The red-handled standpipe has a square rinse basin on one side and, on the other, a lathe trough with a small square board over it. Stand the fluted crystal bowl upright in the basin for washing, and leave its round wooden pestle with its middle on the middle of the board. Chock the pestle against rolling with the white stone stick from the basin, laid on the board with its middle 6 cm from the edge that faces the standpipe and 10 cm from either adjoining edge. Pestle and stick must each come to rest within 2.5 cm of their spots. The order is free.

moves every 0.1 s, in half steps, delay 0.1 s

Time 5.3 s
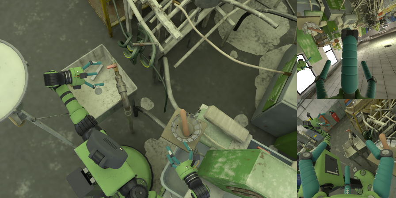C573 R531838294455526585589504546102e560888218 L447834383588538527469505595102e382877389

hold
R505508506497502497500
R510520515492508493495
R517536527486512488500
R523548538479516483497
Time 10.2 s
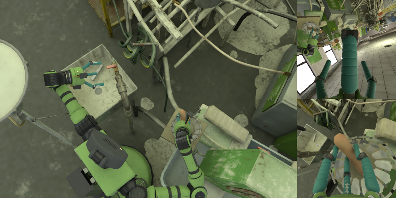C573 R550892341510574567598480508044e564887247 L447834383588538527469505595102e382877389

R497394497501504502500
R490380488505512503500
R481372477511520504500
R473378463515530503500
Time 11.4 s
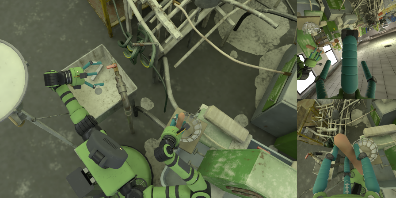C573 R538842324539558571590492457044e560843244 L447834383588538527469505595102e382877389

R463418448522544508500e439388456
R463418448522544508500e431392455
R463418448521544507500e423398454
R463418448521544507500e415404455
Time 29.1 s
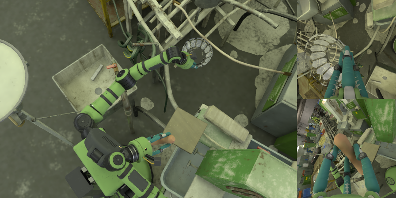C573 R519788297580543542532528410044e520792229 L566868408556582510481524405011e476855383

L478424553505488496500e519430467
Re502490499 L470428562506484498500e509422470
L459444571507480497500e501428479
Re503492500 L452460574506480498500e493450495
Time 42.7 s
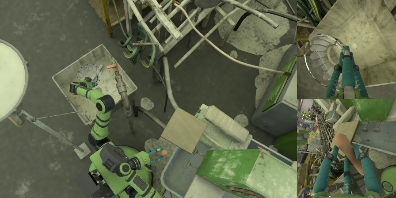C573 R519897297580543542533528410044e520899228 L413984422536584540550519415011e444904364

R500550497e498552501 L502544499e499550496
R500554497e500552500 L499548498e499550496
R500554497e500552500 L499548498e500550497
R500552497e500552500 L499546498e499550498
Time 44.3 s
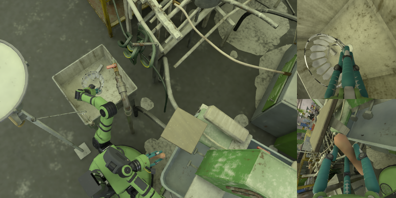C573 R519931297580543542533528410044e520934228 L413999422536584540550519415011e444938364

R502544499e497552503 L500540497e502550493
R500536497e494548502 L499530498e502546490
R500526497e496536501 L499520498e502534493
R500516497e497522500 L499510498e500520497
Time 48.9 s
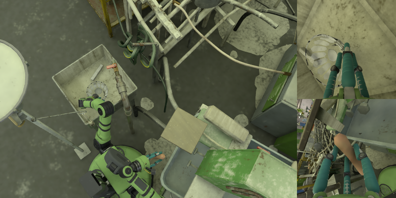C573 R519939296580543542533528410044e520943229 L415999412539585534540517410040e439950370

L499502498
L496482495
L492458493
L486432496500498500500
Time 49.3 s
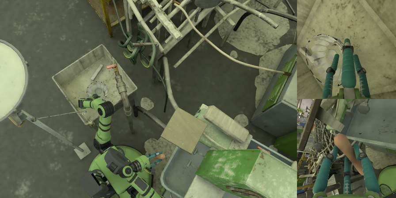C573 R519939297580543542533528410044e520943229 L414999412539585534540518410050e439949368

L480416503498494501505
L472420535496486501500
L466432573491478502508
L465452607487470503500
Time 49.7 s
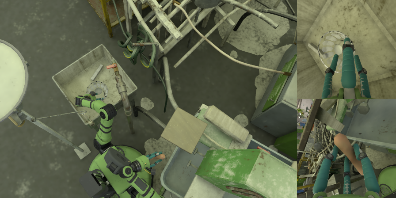C573 R519939296580543542533528410044e520943229 L411999415537586535544517412058e442947364

L468468626485466504504
L477484634485462504500
L484496636487462506503e495560571
L491510636487462506500e493566572
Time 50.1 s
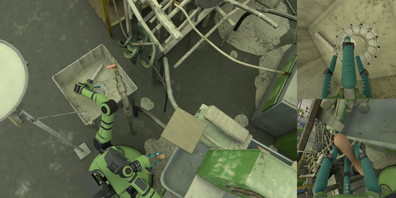C573 R519939296580543542533528410044e520943229 L406999435528590534560511421066e443954373

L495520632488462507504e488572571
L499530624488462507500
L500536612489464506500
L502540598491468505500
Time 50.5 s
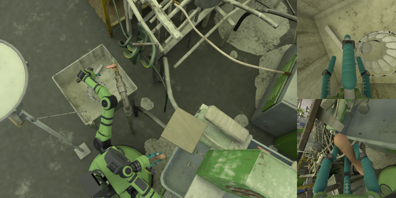C573 R519939297580543542533528410044e520943229 L405999456518594530575507435071e441965385

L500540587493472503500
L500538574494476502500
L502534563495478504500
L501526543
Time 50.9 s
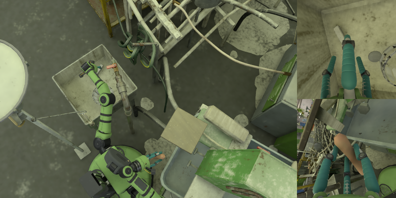C573 R519939297580543542533528410044e520943229 L405999471510596527585506448071e435981396

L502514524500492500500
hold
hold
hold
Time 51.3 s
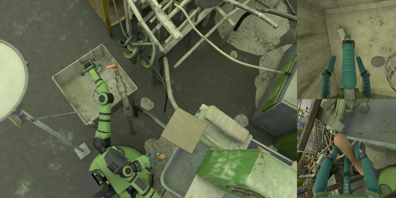C573 R519939296580543542533528410044e520943229 L405999474509596527587506451071e433984397

L497522500
L494544499498502501500
L493564498498502501500
L493570498e502522509
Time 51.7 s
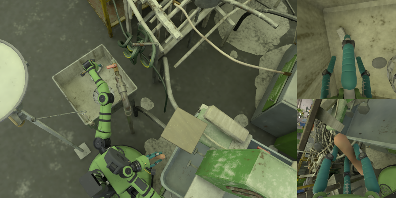C573 R519939296580543542533528410044e520943229 L405999474509596527587506451071e433985398

L493566498500502500500
L496558498
L499550498
L499540498
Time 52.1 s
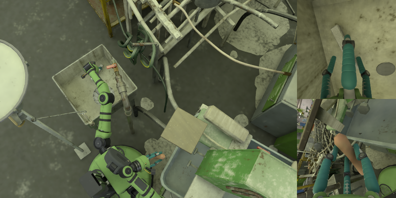C573 R519939296580543542533528410044e520943229 L404999474509596527586506450071e434989399

L500526500
hold
hold
L500500500500500500460
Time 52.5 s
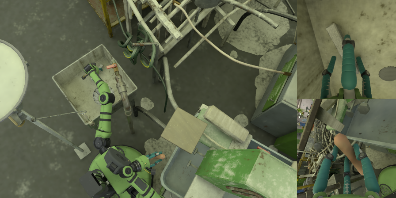C573 R519939297580543542533528410044e520943229 L404999474509596527586506450071e434991400

L500500500500500500460
L500500500500500500460
L500500500500500500460
L500502500500500500490
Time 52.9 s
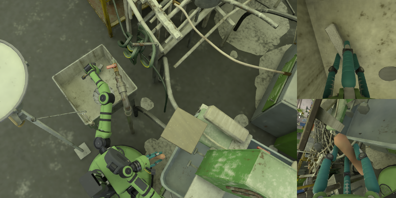C573 R519939296580543542533528410044e520943229 L404999474509596527586506450038e434991400

L500502500500500500490
L500502500500500500490
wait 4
L500484500
L503464500501502502500
L508436501505508503500
L514416499511516504500
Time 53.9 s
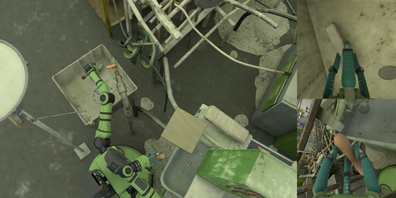C573 R519939297580543542533528410044e520943229 L404999474509596526586505450038e434990399

L519398495515522506500e522434473
L522388492518528506500
L527376492519530508500
L528372487519532508500
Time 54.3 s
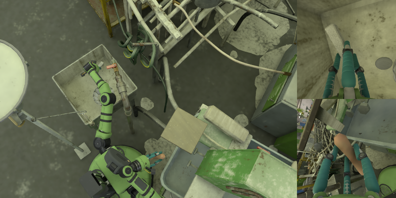C573 R519939297580543542532528410044e520943229 L406999474510594533580512441038e437981396

L528372487522530508500
L527372483522530508500e517432453
L528372480522530508500e513432449
L528372477522532508500e509434447
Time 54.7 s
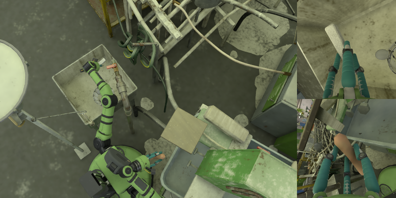C573 R519939297580543542532528410044e520943229 L412999471513590543566525429038e442967387

L530374476523532507500e507440448
L530378473523530507500e504446448
L530386473523528507500e503450449
L527394473521526507500
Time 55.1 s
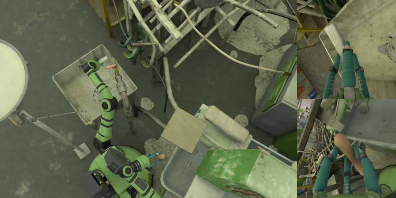C573 R519939297580543542533528410044e520943229 L417996467517584551551537422038e443957378

L526404474521524507500
L524414476518522506500
L522424477517520505500
L518434481514516504500
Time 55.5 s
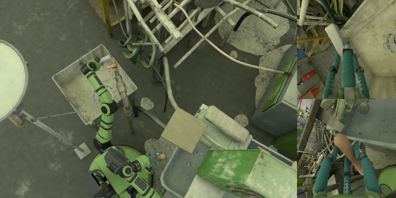C573 R519939297580543542533528410044e520943229 L421980463522579558539547421038e443952371

L511456488510512502500
hold
L503492497
hold
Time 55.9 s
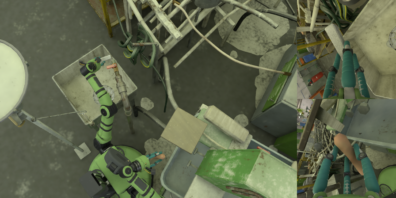C573 R519939297580543542533528410044e520943229 L423973461524576560533552421038e443950369

hold
hold
R500498500 L500496500
R500490500e500492500 L500490500e496488498
R500480500e500480500 L500480500e497478497
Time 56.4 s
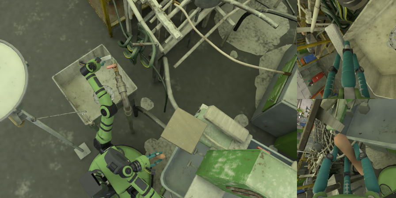C573 R519939297580543542533528410044e520943229 L423973461524576560533552421038e443950369

R499468498e500468500 L499468498e499464498
R499458498e500456500 L499456498e500456500
R499448498e500450500 L499444498e499448498
R500436500e497444503 L500434500e496446501
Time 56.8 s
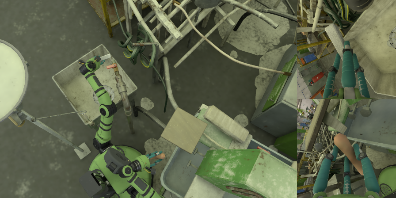C573 R519933297580543542533528410044e520938229 L423967461524576560533552421038e442946369

R500436500e497444503 L499434498e496444501
R500436500e497444503 L499436498e496446501
R500444500e500446500 L500444500e500446500
R502446499e500446500 L500446500e500446500
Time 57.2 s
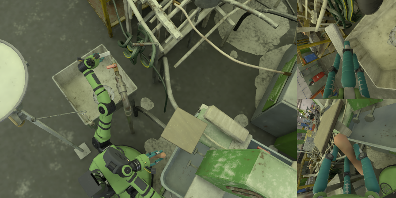C573 R519922297580543542533528410044e519927229 L423956461524576560533552421038e442934369

R500446497e502446499 L500446500e500446500
R500444497e500446500 L502442499e500446500
R499446498e500446500 L502444499e500446500
R500448500e500446500 L500446497e502446499
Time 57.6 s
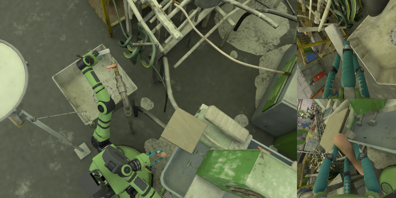C573 R519914297580543542533528410044e519920229 L423948461524576560533552421038e442928369

R500448500e500446500 L499446498e500446500
R500448500e500446500 L500446500e500446500
R500446500e500446500 L500444500e500446500
R500444500e500446500 L500444500e499446498
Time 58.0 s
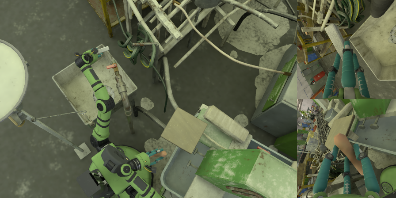C573 R519904297580543542533528410044e519909229 L423938461524576560533552421038e442917369

R500446500e500446500 L499446498e500446500
R499448498e500446500 L499446498e500446500
R499448498e502446499 L499446498e502446499
R500446497e502446499 L502444499e500444500
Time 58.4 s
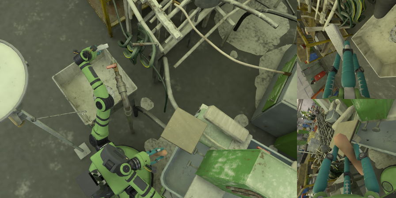C573 R519896297580543542533528410044e519902229 L423930461524576560533552421038e442910369

R502446499e500446500 L502442499e499444498
R502446499e500446500 L502444499e499446498
R500448500e500448500 L500446500e500446500
R500446500e500446500 L500446500e500446500
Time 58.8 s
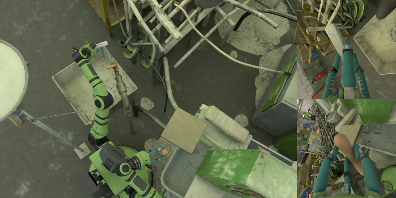C573 R519886297580543542533528410044e519891229 L423920461524576560533552421038e442899369

R499450498e502446499 L499450498e502446499
R499458498e503448497 L499456498e506446498
R499468498e503458497 L500466497e506456498
Re503474497 L502478499e504474499
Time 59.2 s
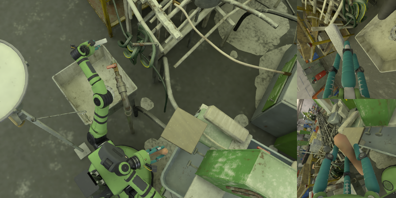C573 R519879297580543542533528410044e520884229 L423913461524576560533552421038e442892369

Le502488499
hold
hold
hold
R502496499
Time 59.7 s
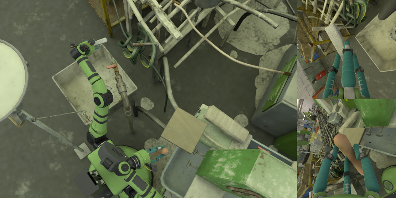C573 R519878297580543542533528410044e520881229 L423912461524576560533552421038e443889369

R502492499 L499492498
R500484500e500486500 L499482498e498486501
R500472500e500472500 L499470498e500472500
R499460498e500458500 L499458498e500458500
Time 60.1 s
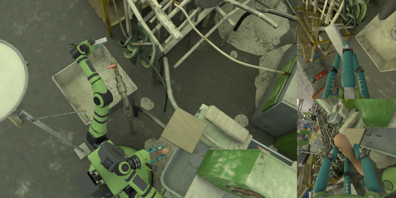C573 R519875297580543542533528410044e520879229 L423909461524576560533552421038e442887369

R499450498e500450500 L499450498e500450500
R500440497e497446500 L502438499e497446500
R500436500e496444501 L502434499e496444501
R500436500e496444501 L500434500e496446501
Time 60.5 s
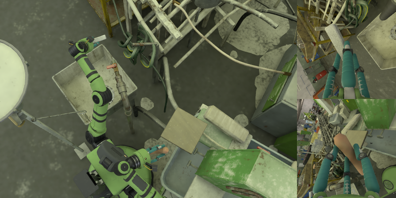C573 R519868297580543542533528410044e520873229 L423902461524576560533552421038e442881369

R499440498e498446501 L499440498e497446500
R499446498e500448500 L500446500e500446500
R500448497e500448500 L500446500e500446500
R502446499e500446500 L502444499e500446500
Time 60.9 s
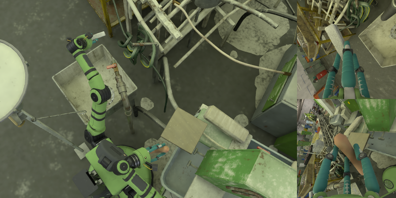C573 R519858297580543542533528410044e519864229 L423892461524576560533552421038e442872369

R502446499e500446500 L502444499e500446500
R500448500e500446500 L499446498e502446499
R500446500e500446500 L499444498e500446500
R500448500e500446500 L499446498e500446500
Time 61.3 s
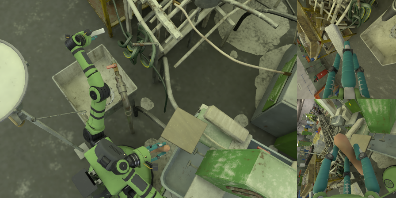C573 R519849297580543542533528410044e519855229 L423883461524576560533552421038e442863369

R499444498e500446500 L500444500e500446500
R499444498e500446500 L500444500e500446500
R499446498e500446500 L500444500e500444500
R500446500e500446500 L500444497e502444499
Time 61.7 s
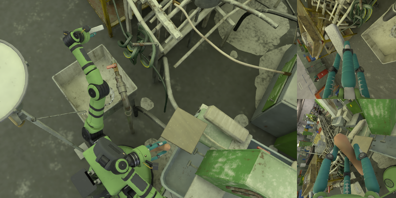C573 R519840297580543542533528410044e519846229 L423874461524576560533552421038e442854369

R500448500e502446499 L500446497e500444497
R502444499e500446500 L500442497e499444498
R500446497e502446499 L500444500e500446500
R500444497e500446500 L500442500e500446500
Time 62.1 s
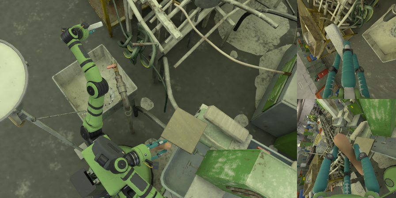C573 R519831297580543542533528410044e519837229 L423865461524576560533552421038e442845369

R499446498e500446500 L500444500e500446500
R500446500e500446500 L499446498e500446500
R500448500e500446500 L499448498e502446499
R500456500e503448497 L499454498e503446497
